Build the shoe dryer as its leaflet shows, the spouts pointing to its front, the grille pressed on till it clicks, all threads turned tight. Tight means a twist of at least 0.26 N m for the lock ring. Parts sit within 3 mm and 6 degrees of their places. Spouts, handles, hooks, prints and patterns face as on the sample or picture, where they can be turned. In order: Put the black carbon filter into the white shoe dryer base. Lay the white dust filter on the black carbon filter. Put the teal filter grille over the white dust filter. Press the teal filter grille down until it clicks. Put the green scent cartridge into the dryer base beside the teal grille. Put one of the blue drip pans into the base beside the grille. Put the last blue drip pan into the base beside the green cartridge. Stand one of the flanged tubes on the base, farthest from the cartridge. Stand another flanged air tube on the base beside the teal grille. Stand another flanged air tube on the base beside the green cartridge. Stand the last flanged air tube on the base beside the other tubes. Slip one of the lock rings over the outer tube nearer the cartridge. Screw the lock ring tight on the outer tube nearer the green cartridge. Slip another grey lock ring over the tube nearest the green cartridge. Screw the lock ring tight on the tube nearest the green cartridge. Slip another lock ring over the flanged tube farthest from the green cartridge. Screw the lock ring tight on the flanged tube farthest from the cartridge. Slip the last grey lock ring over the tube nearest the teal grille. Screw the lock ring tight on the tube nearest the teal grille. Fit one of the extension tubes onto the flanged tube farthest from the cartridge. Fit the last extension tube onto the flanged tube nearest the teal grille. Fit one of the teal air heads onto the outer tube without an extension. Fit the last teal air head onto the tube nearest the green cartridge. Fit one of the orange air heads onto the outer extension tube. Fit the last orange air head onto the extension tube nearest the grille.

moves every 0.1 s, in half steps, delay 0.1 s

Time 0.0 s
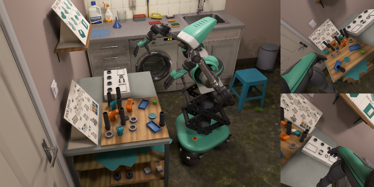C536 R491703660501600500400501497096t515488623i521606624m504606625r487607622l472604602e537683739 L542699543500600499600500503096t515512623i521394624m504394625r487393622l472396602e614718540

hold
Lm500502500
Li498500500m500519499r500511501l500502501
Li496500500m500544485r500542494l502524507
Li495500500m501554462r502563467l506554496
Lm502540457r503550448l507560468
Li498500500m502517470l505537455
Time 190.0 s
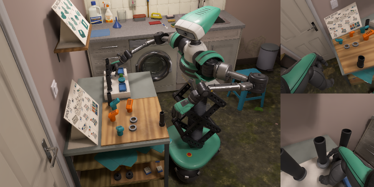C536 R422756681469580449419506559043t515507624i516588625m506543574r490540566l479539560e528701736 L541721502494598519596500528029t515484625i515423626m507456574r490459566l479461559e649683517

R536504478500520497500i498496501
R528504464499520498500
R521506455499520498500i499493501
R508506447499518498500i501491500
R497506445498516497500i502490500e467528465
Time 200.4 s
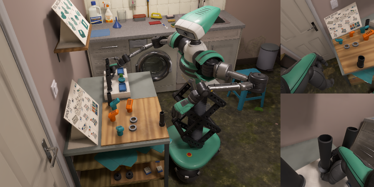C536 R415760680462583459426500568029t514516624i514577625m506544563r490541557l478541551e523707730 L541721502494598519596500528029t515484625i515423626m507456574r490459566l479461559e649682517

R504496499500532500500r499501499
R506498498500532500500
R504498499500532500500
R504498499500532500500
R504498499502532499500e480510473
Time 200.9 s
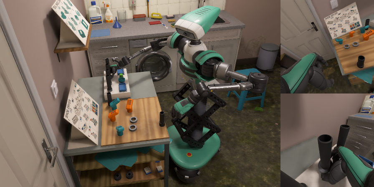C536 R415760680453583470447501585029t512516624i514577625m506545563r490542556l478541551e520711725 L541721502494598519596500528029t515484625i515423626m507456574r490459566l479461559e649682517

R504498499502532499500t506531492i505468491r500501499
R504498499502528499500
R504498499501522502500
R503498500501516502500
R501498502501512502500t508530492i501466489
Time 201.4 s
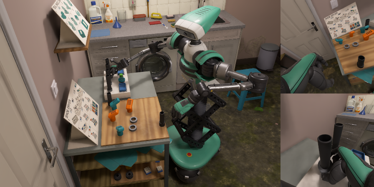C536 R416760679447583481467501594029t512517624i518577626m506545563r490543556l478542551e516714719 L541721502494598519596500528029t515484625i515423626m507456574r490459566l479461559e649682517

R501496502503512500500
R503498500503512500500
R503498500502512499500t510532492i503468490
R501498502500498500500
R501498502
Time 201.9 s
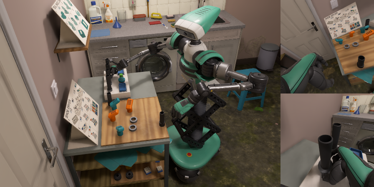C536 R415760679447583484473501596029t510517624i516577626m506545563r490543556l478542551e514715716 L541721502494598519596500528029t515484625i515423626m507456574r490459566l479461559e649682517

Rt512531492
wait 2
Rt508521496i501478495
R501496502t502505500i500495500
Rt500499500i500501500
Rt500499500i500501500
R502498499t501499500i500502500
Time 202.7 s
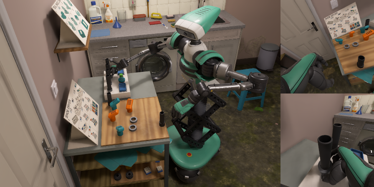C536 R415760680447583483470501595032t510514624i516578626m506545563r490543556l478542551e515715717 L541721502494598519596500528029t515484625i515423626m507456574r490459566l479461559e649682517

R502494499t501499500i500502500
R502478499t503494500i500507500m500499503r500499502l500499501
R506458498500498500500t503496500i500504499m500499505l501498503
R532448496503486498500t503493500i500507499m500499507r500498506l501498505
R562448489508474497500t502494500i499506499m500500506r500499504
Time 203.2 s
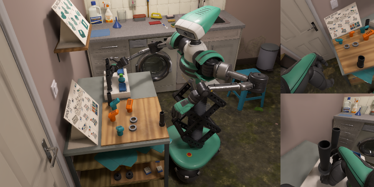C536 R417754679447583483470501595040t513509624i516584626m506543567r490542558l478540553e515714718 L541721502494598519596500528029t515484625i515423626m507456574r490459566l479461559e649682517

R583458471509468496500t501496500m500500506
R590470451509468496500i499502500r500498503l500500502
R586478434506468495500r500498503e515478524
R579484422506470495500r500499503l500500502
R570488413506472498500
